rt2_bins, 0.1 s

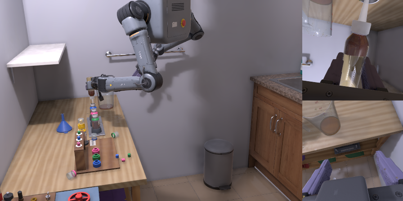R 404 -240 173, 48 43 -77, 67 -74 0, 94. L 441 160 208, 82 -44 -35, 49 87 6, 37. Base. Camera -899 1491 717, 53 -79 -31, -84 -55 -3

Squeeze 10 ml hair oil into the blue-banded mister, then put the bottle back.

0 128 128 128 128 128 128 0 128 128 128 128 128 128 180 128 128 128
